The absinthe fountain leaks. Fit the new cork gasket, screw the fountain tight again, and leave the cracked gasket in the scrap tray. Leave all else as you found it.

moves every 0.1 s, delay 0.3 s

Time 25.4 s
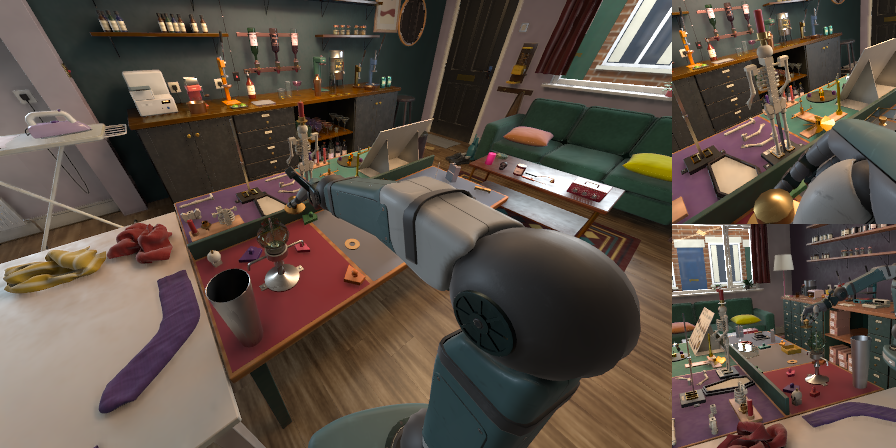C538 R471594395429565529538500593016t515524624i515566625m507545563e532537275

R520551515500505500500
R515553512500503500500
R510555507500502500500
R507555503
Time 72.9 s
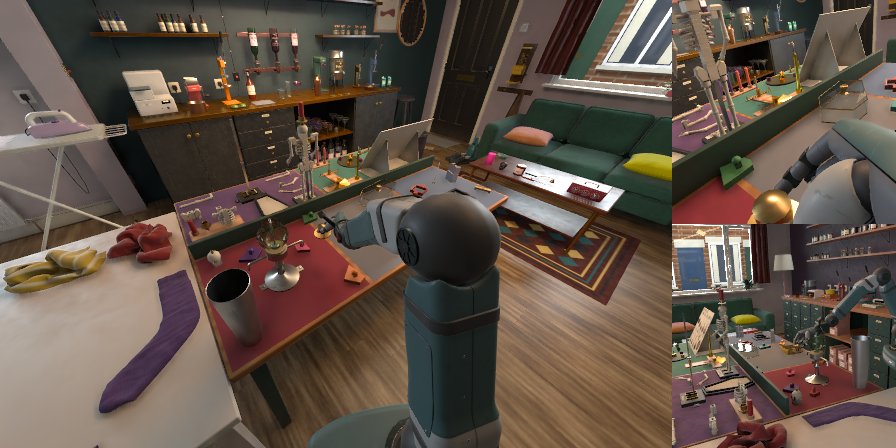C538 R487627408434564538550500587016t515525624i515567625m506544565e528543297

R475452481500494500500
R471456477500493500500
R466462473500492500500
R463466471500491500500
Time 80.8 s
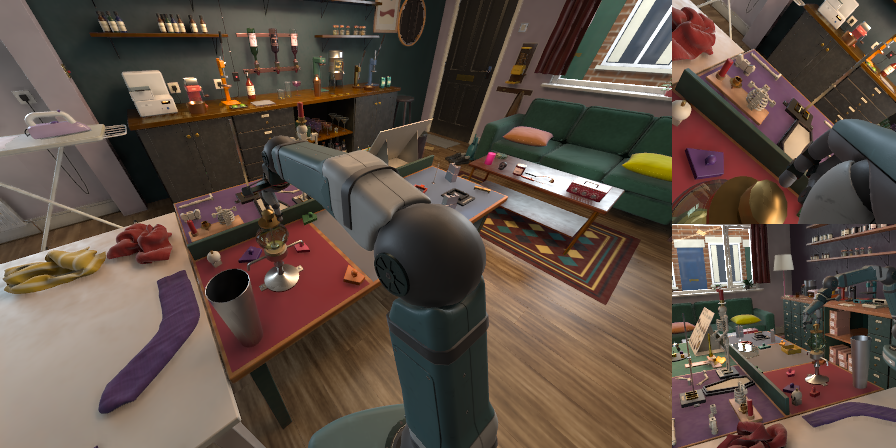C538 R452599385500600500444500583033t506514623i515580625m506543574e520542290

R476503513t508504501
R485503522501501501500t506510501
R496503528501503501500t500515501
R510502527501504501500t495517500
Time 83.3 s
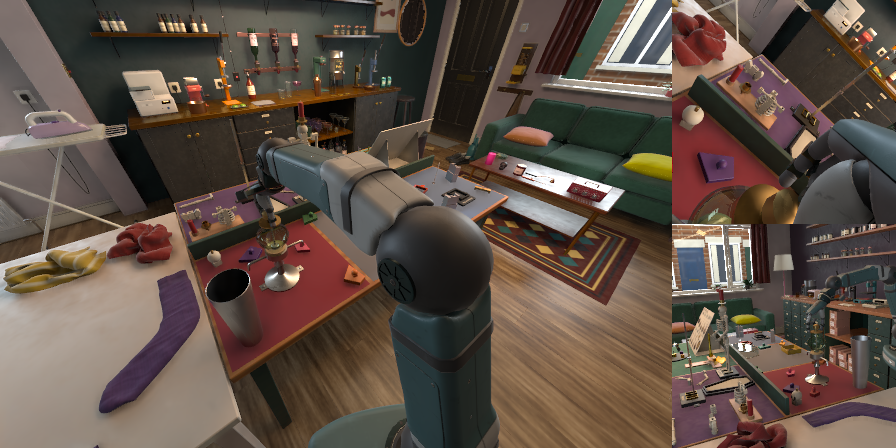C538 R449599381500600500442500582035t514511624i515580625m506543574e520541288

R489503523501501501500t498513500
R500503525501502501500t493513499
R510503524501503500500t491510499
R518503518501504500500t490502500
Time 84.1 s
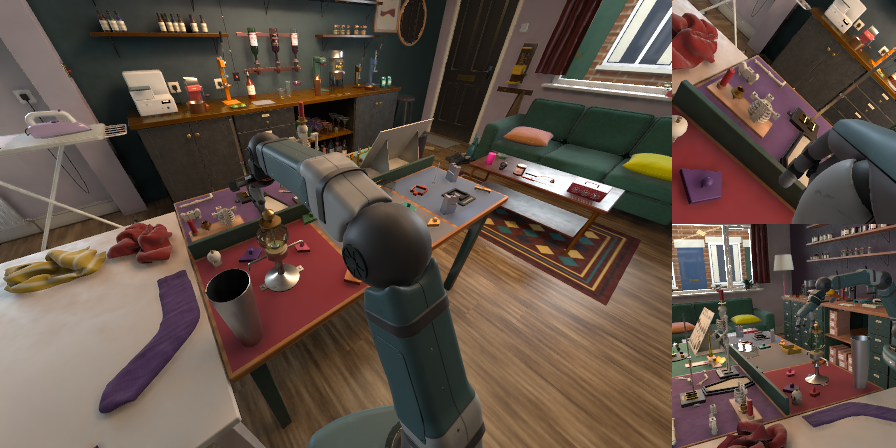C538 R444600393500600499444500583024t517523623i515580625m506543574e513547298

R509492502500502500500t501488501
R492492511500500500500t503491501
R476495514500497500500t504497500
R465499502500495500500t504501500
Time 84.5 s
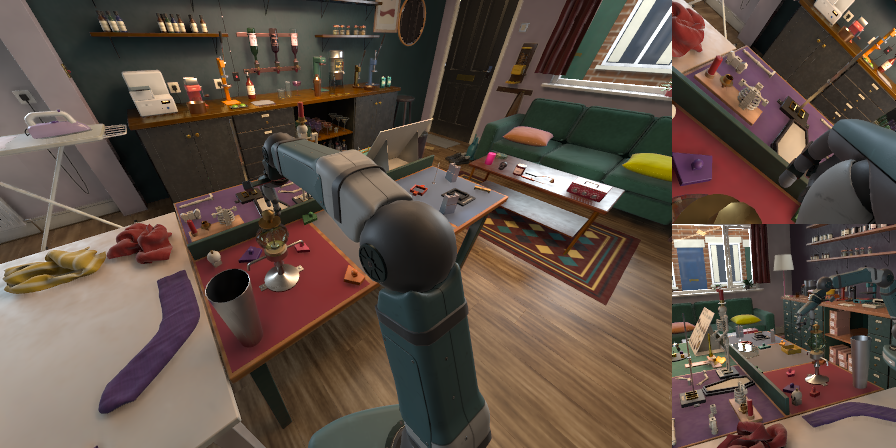C538 R451599393500600500447500585024t509522623i515580625m506543574e517544295

R465500484500493500500t503502500
R477499469501493500500
R491499462500495500500
R509499464
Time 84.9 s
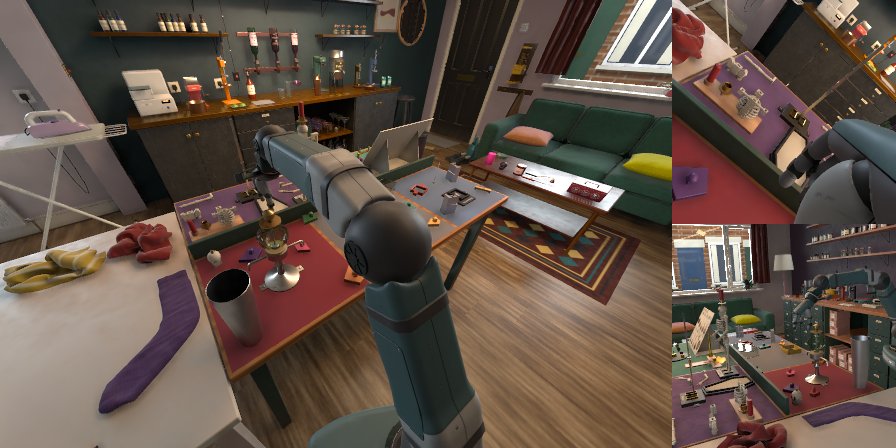C538 R446597396500600500445500584035t513512624i515580625m506543574e513548300

R523500473
R531502489500503500500
R531504503500505500500
R520503506501502499500
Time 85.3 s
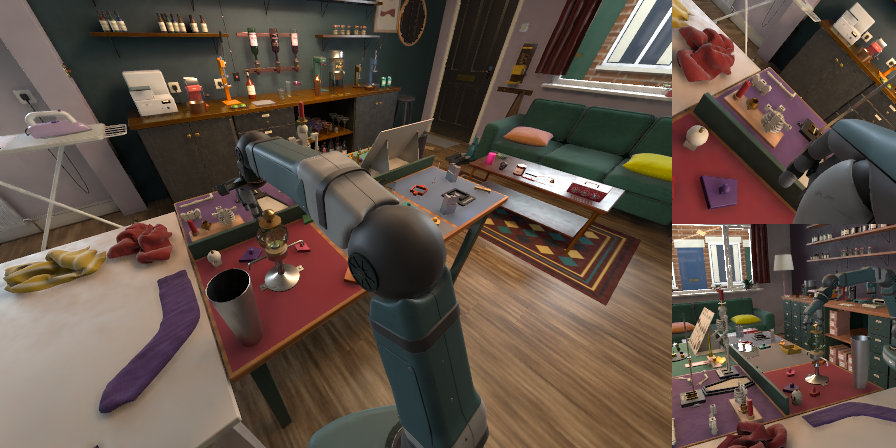C538 R440597382500600500439500579033t515514624i515580625m506543574e515544292

R508500502502497497500
R501498499502494496500
R499499499502494496500
R500502499502496498500
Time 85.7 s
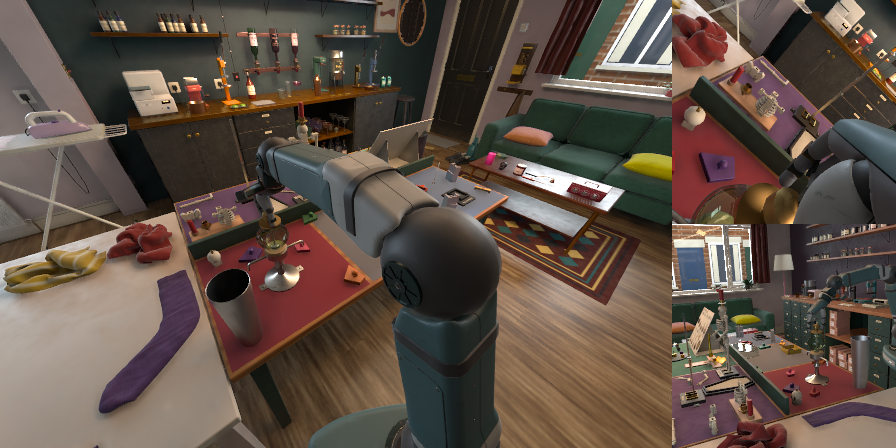C538 R451598380500600501442499581033t515514624i515580625m506543574e521540286

R500504499501498499500
R500503499
R500502500
Rt500506500i500494500
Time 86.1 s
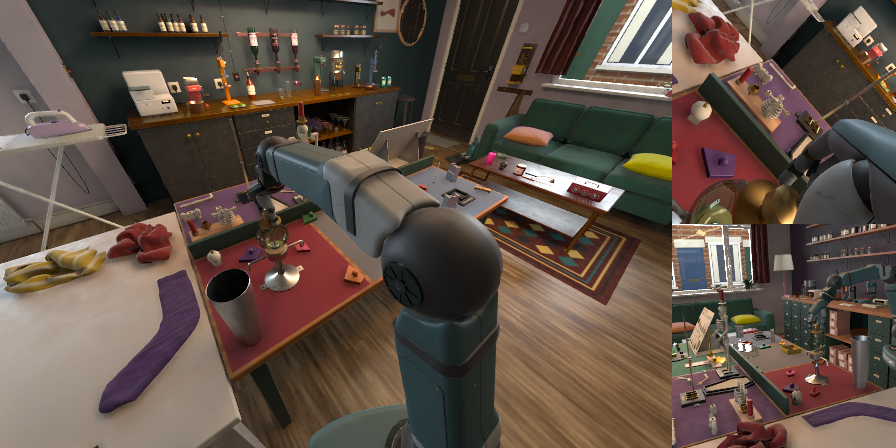C538 R451598380505600504436500577033t515514624i515580625m506543574e521540286

Rt500512500i500488500
Ri500488500
Rt500510500i500491500
Rt501505499i501492499
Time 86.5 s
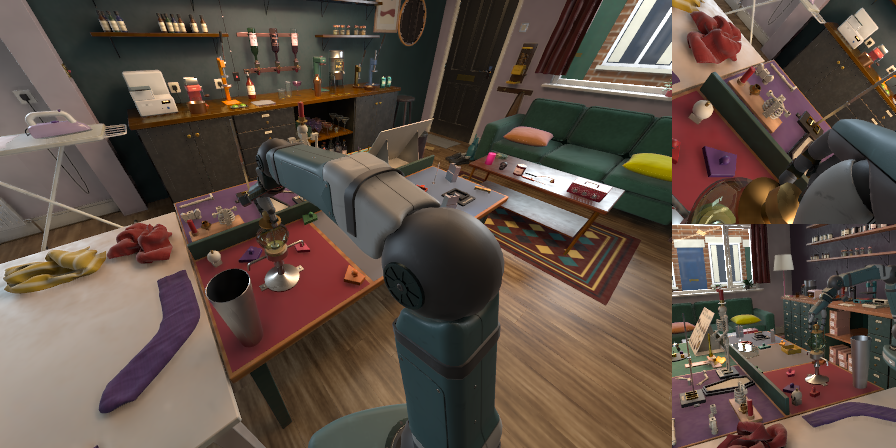C538 R451598380505600505435500576032t515514624i515579625m506543574e521540286

Ri501492498m500500499
Rm500500498
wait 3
R501504501497506503500
R502506501495512506500
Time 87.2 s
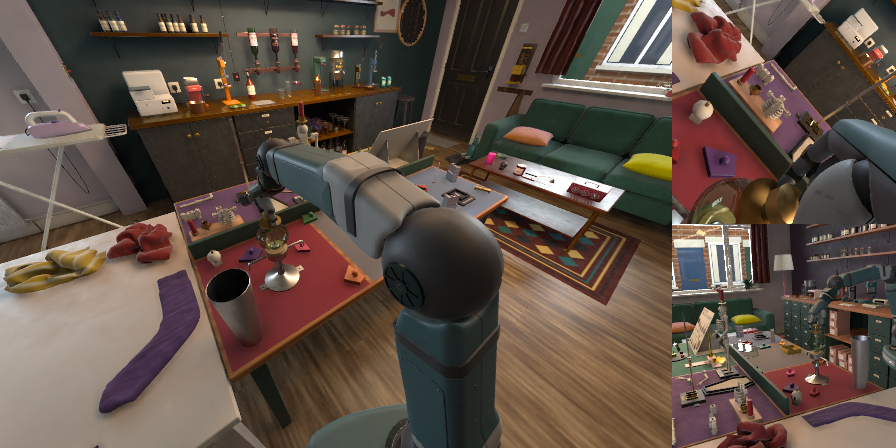C538 R451598380505600505435500576024t515520624i515575626m506543572e521540286

R502507502494514508500
R503507502494515508500
R504507502494515509500
R504507501494515509500t503508499i500492499m500500499
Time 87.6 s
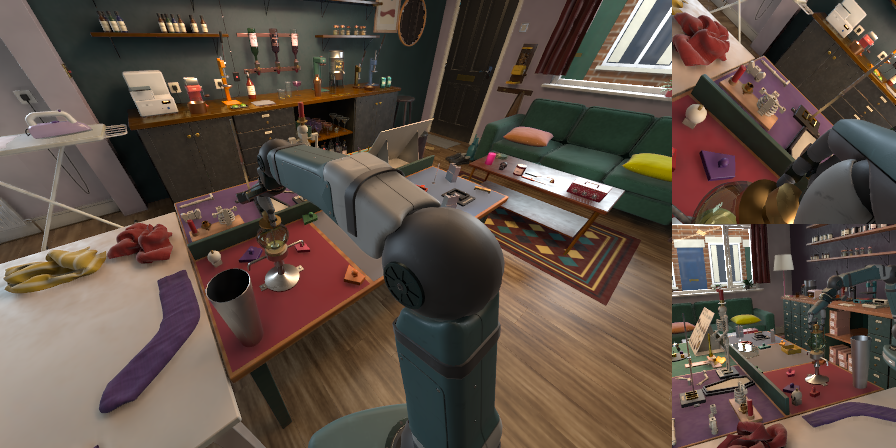C538 R451598380499600500443499582025t513519624i515575625m506543572e521540286

R503506501494515509500t504509499i501493499m500500498
R503507502495515510500t505509499i501493499
R503507502496515511500t506510499i501492499
R502507501496515511500t506511499i500493499m500500499
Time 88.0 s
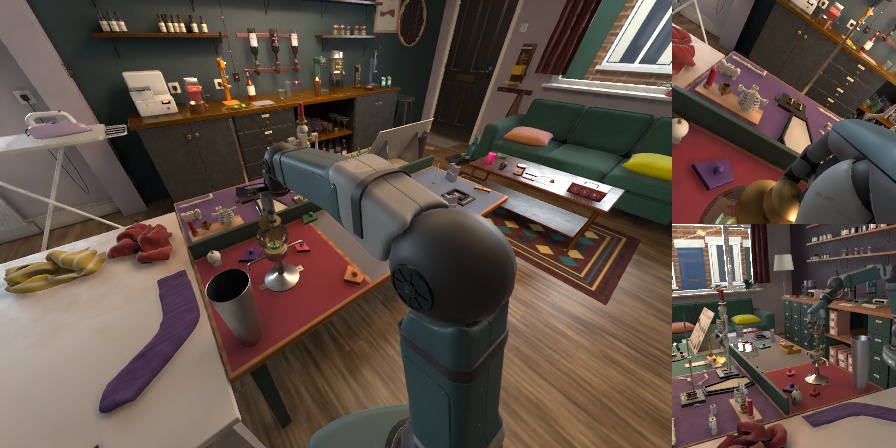C538 R451599380485599495462499592022t511520624i516570625m506543571e522540285

R502507501497514511500t506512498i500493498
R502507501498514512500t506513498i500492498
R501507501498513513500t504514497i501492498m500500499
R501507501498512512500t503515497i501491498
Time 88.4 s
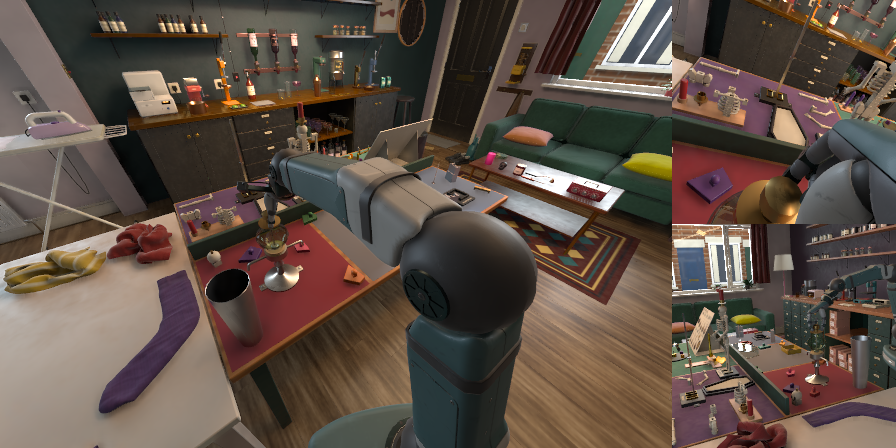C538 R452599380469595494482500598019t511521624i516566624m507543570e524539283

R500507501499508508500t504517497i502490498
hold
Rt504519496i502489497m500501499
Rt503520495i501488496
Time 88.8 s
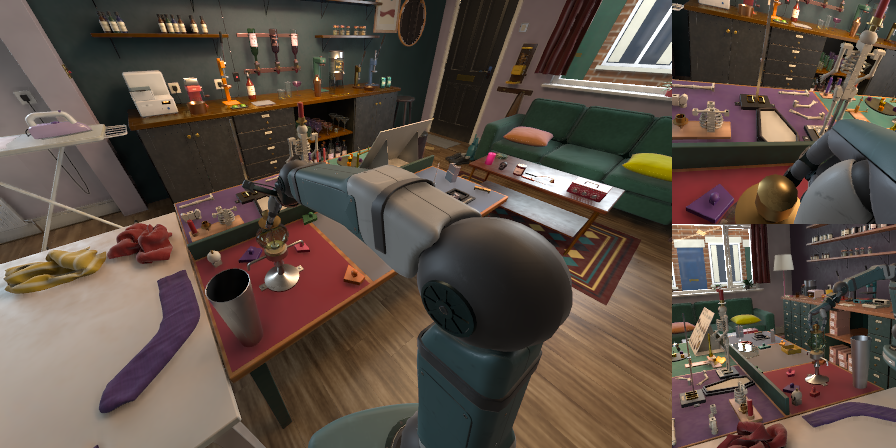C538 R452599380454589499498500600019t513520624i516566624m507543569e527538279

R498506501499501501500
R498506501500504505500t503522494i502486496m500500499
R500507500500507509500
R500507500500509512500t503524494i502485496m500500499
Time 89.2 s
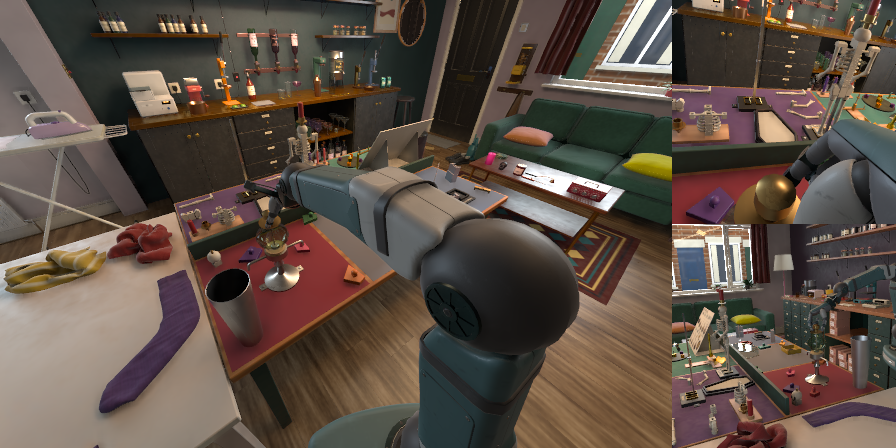C538 R453599380451587500500500600019t514520624i516565623m507544568e527538278

R500507501501509513500t504524494i502483495m500500499
R500508502502508513500t505524494i502482494
R501509503503508512500t507524493i503480493m500500499
R501508504502505508500t508524493i503478492
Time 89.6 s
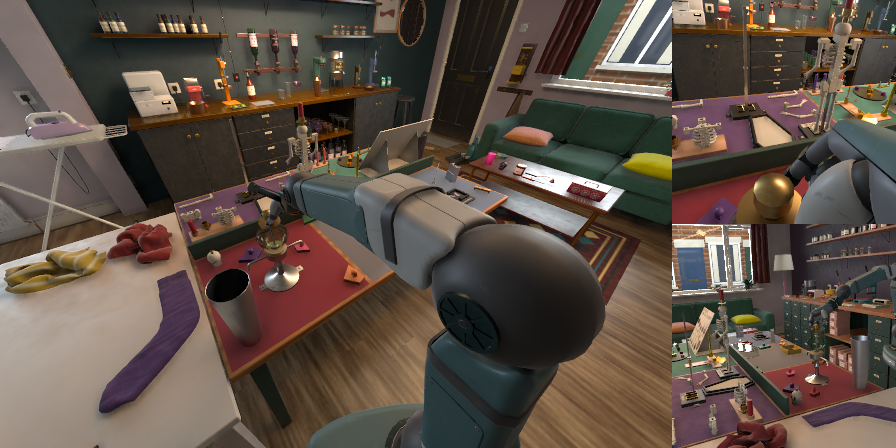C538 R452599380440580506511500599018t511522624i516566624m507544567e529537276

Rt508524493i503476491m500500499
R500508507t508524493i503474490
Ri504473490
R501508507t510525493i505472490m500500499
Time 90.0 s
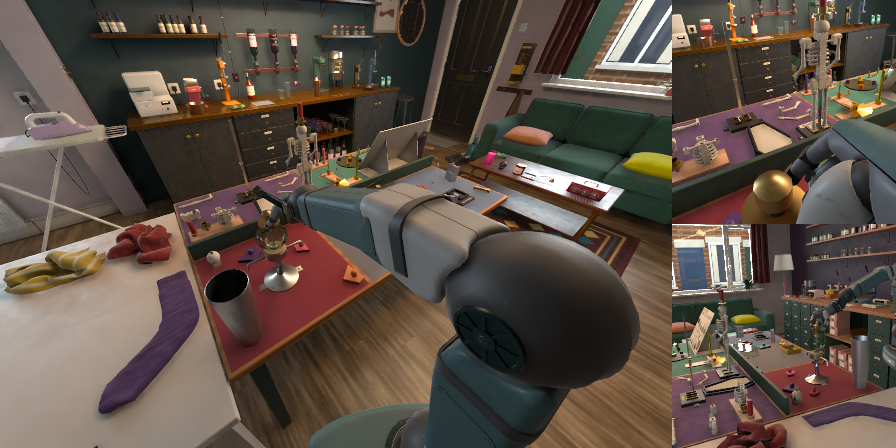C538 R452599379431572511518502598016t508526622i516569625m507544566e530537273

R501505507t510526492i505471489
R501502507
R501501508t509517496i503479494m500500502
R502502507t509500501i502496499m500500506
Rt508489503i501509501m500501507
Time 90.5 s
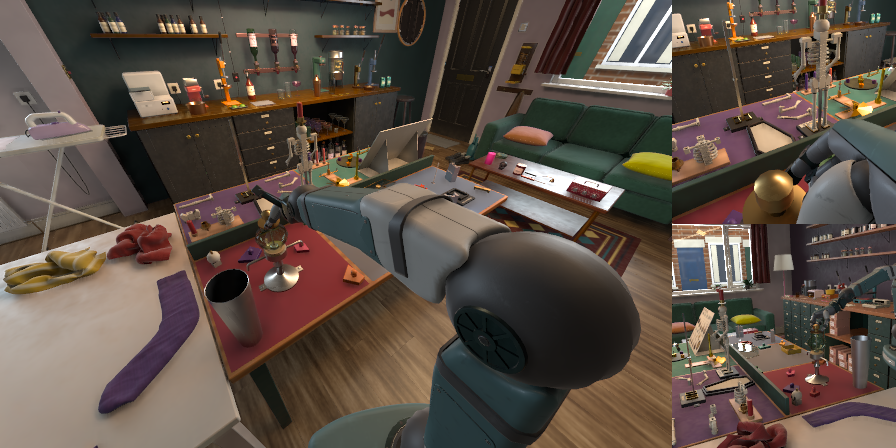C538 R451599378431572511518502598015t508527622i516570625m507544565e530537273

R501502506503501502500t509486503i501511501m500500506
R503501505i500512501m500499505
Rt501494500i499510500
R503501502t500499500i499506500
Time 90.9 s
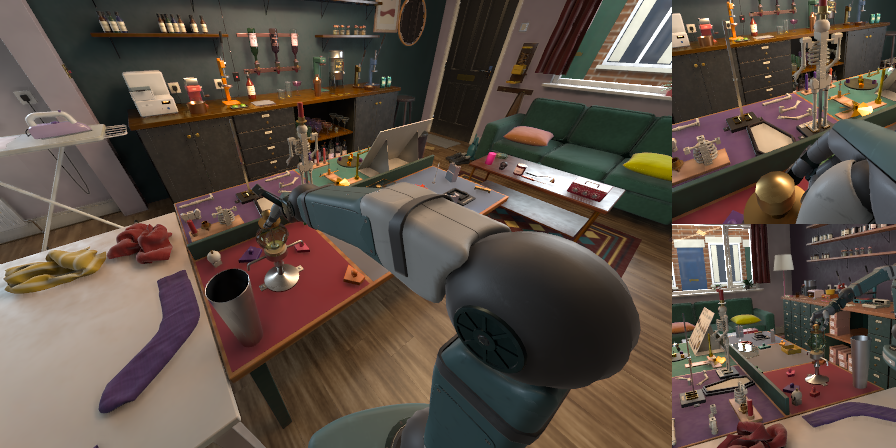C538 R452598379431572511518502598018t512524623i515571625m507544570e531537273

R502499501t500496500i500504500
R506491500501501500500i500501500
R511483499500502500500
R520473498500503500500
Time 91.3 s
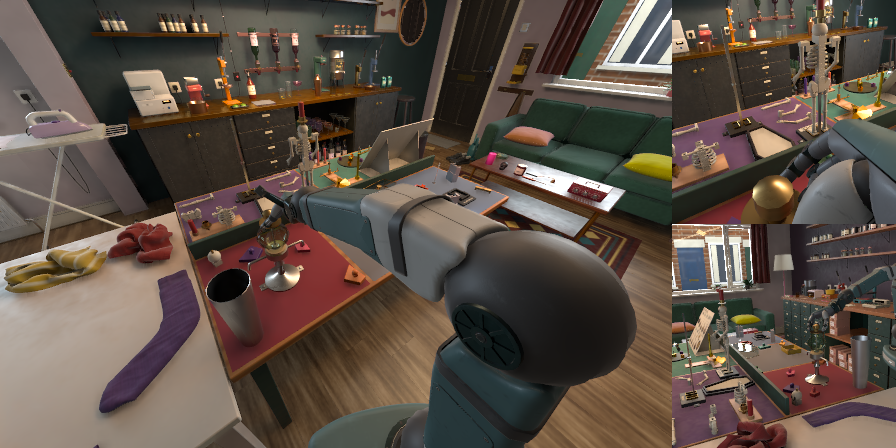C538 R453599380431571513519500598035t516513625i515583625m507543574e531537273

R528466499500505500500
R538469503500507500500
R545475507500509500500
R546481510500510500500
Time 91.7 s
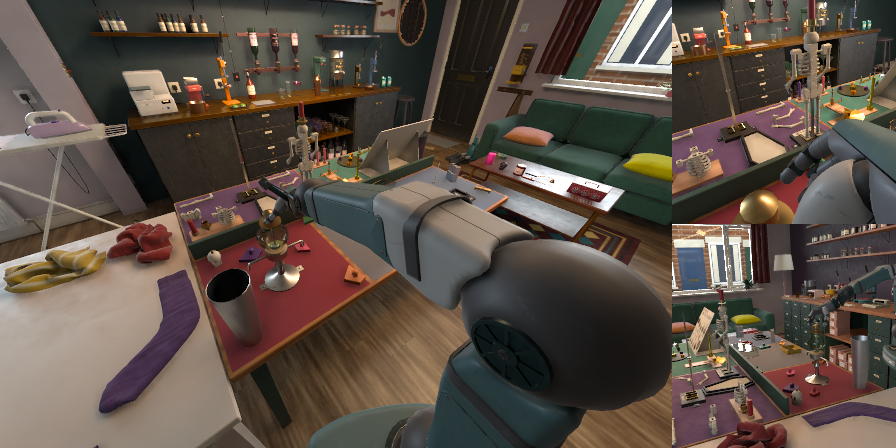C538 R457592380431571515522500598039t515510625i515584625m507543574e534536269

R544485511500509500500
R535489510500508499500
R525493507500505499500
R513496504
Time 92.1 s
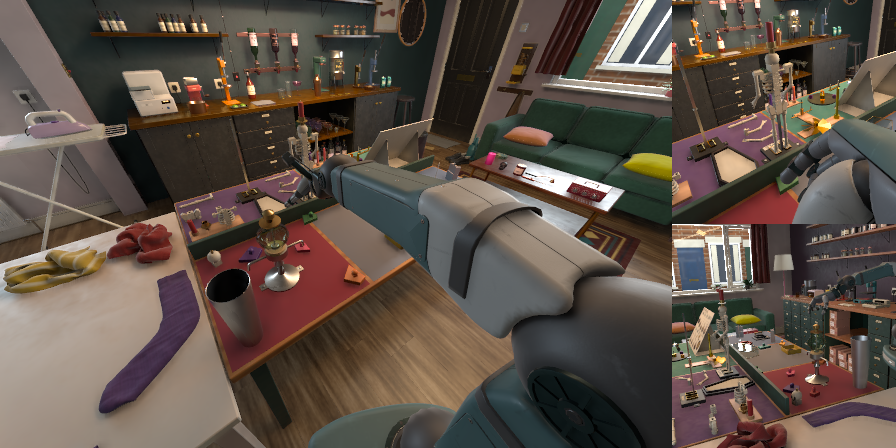C538 R474581382433570524533500594039t515510625i515584625m507543574e538536262

R505499501500501500500
hold
hold
R501500501
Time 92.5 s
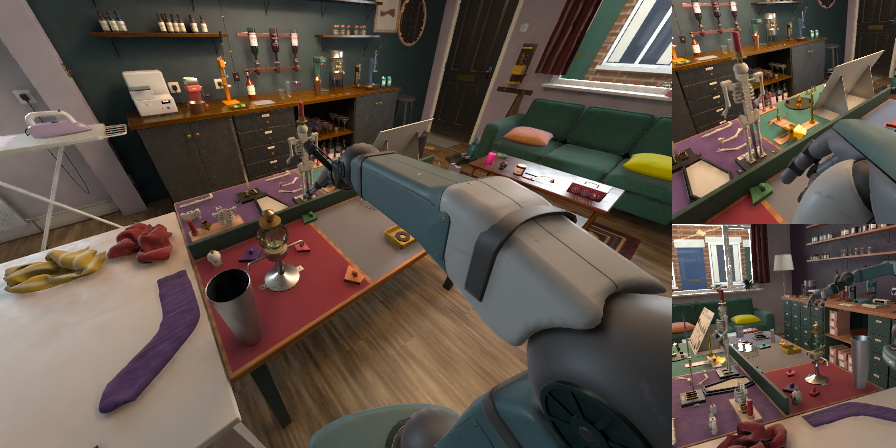C538 R485577385436571529540500591039t515510625i515584625m507543574e538536260

hold
hold
hold
hold
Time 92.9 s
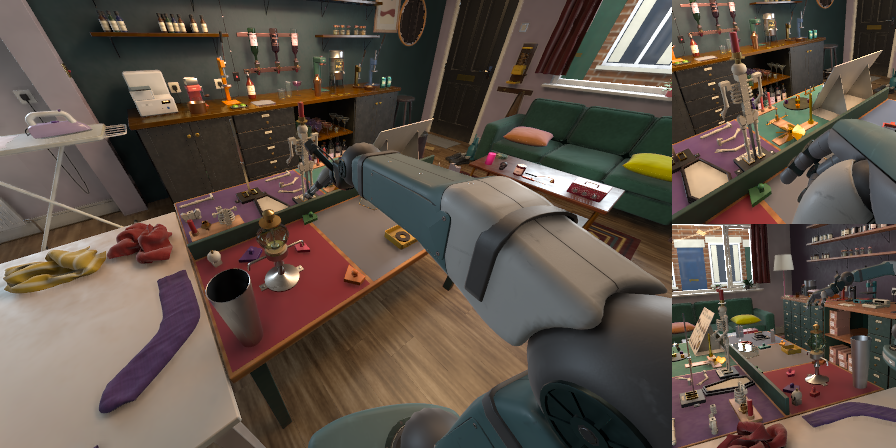C538 R485577385436571529541500591039t515510625i515584625m507543574e538536259

hold
hold
hold
hold
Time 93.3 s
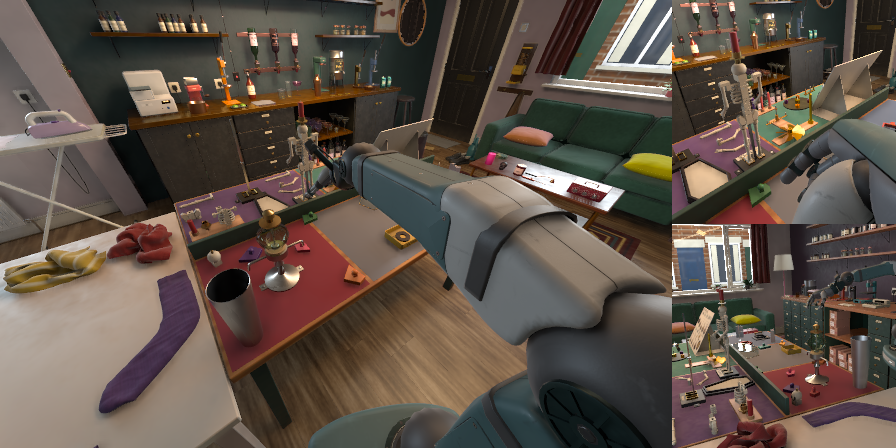C538 R485577386436571529541500591039t515510625i515584625m507543574e538536260

hold
hold
hold
hold
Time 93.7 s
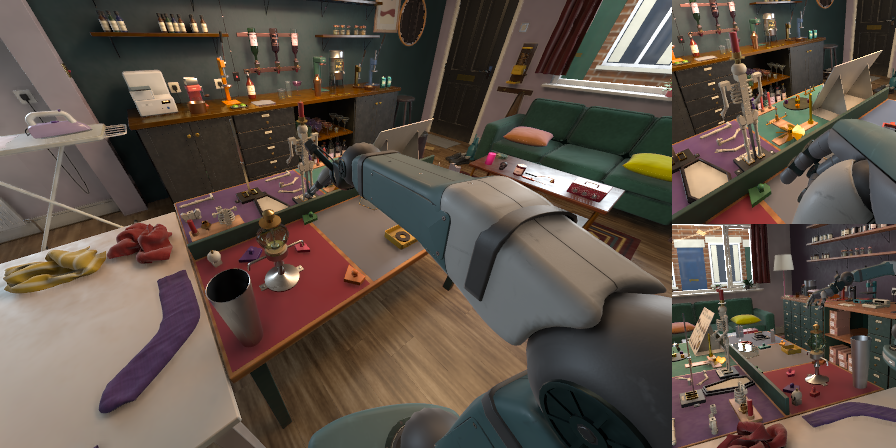C538 R485577385436571529541500591039t515510625i515584625m507543574e538536260

done
